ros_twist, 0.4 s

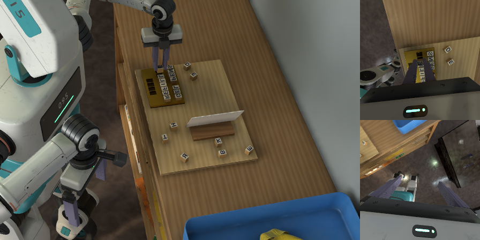R 316 -197 310, 0 0 -100, 0 -100 0, 128. L 223 494 70, 0 0 -100, 82 57 0, 21. Base. Camera 706 -800 1507, -18 60 -78, 93 37 7

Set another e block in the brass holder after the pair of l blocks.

right_twist: {linear: {x: 0.000, y: 0.000, z: 0.000}, angular: {x: 0.00, y: 0.00, z: 0.00}}
right_gripper: {position: 0.128}
left_twist: {linear: {x: -0.001, y: 0.001, z: -0.007}, angular: {x: 0.00, y: -0.02, z: 0.01}}
left_gripper: {position: 0.000}
cmd_vel: {linear: {x: 0.000, y: 0.000}, angular: {z: 0.000}}
